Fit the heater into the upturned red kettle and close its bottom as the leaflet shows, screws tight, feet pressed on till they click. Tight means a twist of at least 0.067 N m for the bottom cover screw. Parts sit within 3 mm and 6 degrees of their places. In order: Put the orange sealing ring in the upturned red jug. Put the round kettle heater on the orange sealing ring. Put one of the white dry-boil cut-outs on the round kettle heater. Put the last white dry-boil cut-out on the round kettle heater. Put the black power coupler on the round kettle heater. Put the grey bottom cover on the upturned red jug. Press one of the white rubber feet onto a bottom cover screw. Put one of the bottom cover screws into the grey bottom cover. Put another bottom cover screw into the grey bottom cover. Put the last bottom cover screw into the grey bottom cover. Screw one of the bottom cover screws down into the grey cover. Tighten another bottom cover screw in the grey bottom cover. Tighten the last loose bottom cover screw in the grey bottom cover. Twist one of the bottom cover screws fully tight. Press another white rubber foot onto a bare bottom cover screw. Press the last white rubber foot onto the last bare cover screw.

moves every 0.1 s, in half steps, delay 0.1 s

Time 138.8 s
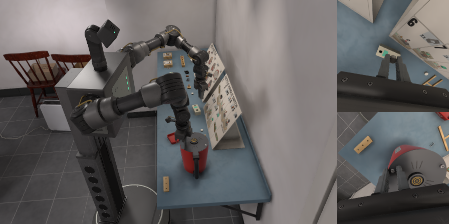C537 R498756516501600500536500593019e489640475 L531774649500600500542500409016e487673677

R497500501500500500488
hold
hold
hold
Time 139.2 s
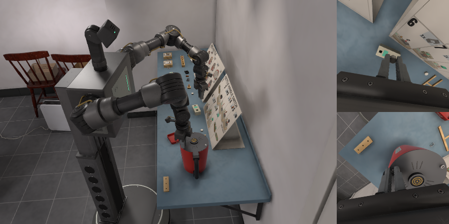C537 R498756516501600500536500593008e489640475 L531774649500600500542500409016e487673677

R498500499500508500500
R500500500500546500497
R501500498500588500500
R501500498500610500500
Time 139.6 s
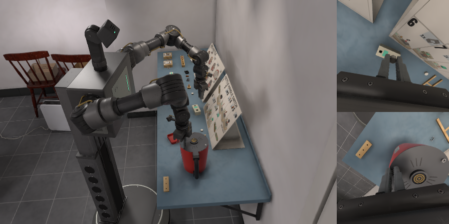C537 R497756516500600500557500582008e490641474 L531774649500600500542500409016e487673677

R501500498500612500500
R501500498500614500500e504516491
R500500500500614500500
R500500500500614500500
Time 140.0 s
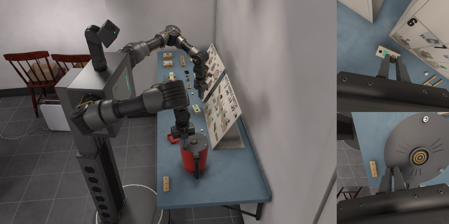C537 R498756516500600500600500503008e491646470 L531774649500600500542500409016e487673677

R500500500500614500500
R500500500500612500500e503516488
R498500499498610499500
R497500501498612499500
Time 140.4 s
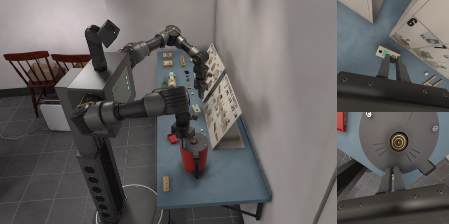C537 R498756516499600500576500435008e492649468 L531774649500600500542500409016e487673677

R497500501500614500500
R497500501501614498500e502516489
R499500502500612500500
R499500502500614500500
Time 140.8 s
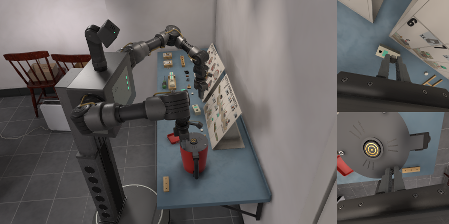C537 R498756516500600500492500400008e492654465 L531774649500600500542500409016e487672677

R499500502500612500500
R499500502500612500500e501514491
R502500501500612500500
R502500501501614498500
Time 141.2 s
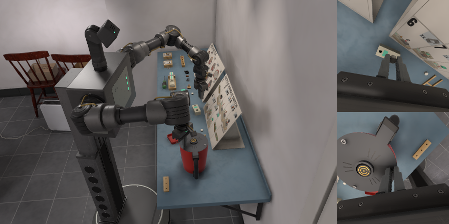C537 R497756516499600500421499438007e493657463 L531774649500600500542500409016e487673677

R502500501501614498500
R502500501500612500500e502516494
R502500501500612500500
R502500501500614500500e501506496
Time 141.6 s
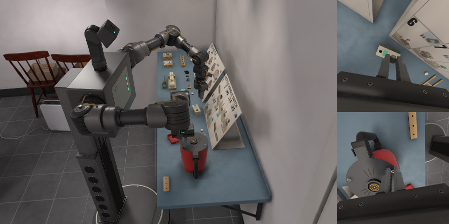C537 R497756516500600500400500507007e493661461 L531774649500600500542500409016e487673677

R503500499500614500500e499490502
R503500499501614498500
R503500499501606498512e499506497
R503500499500566500500
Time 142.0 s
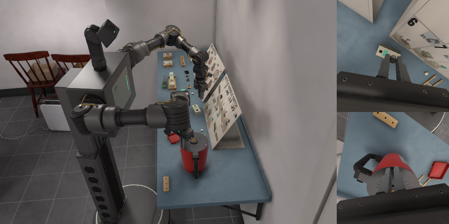C537 R497756516500600501446500584007e493662461 L530774649500600500542500409016e487673677

R503500499500524500500
hold
R498500499500492500500
R498500499500454500500
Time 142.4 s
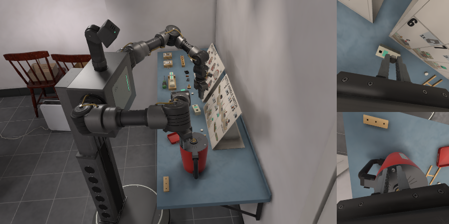C537 R498756516500600500455500589019e493662461 L531774649500600500542500409016e487673677

R500500500500414500500
R500500500500394500500e499480509
R500500500500392500500
R500498500500392500500
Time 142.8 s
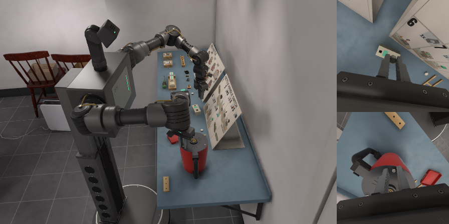C537 R498756516500600500407499537019e493659462 L531774649500600500542500409016e487673677

R500498500500390500500
R498500499500388500500e498480506
R498500499500390500500
R500500500500390500500
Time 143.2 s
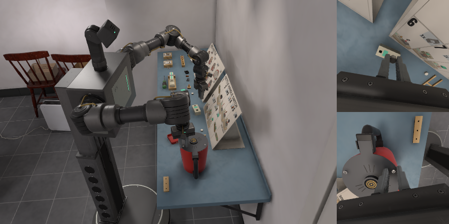C537 R498756516499600500406499467019e493656463 L531774649500600500542500409016e487673677

R500500500500390500500e498480511
R500500500500390500500
R500498500500390500500
R498500499502392501500e497480512
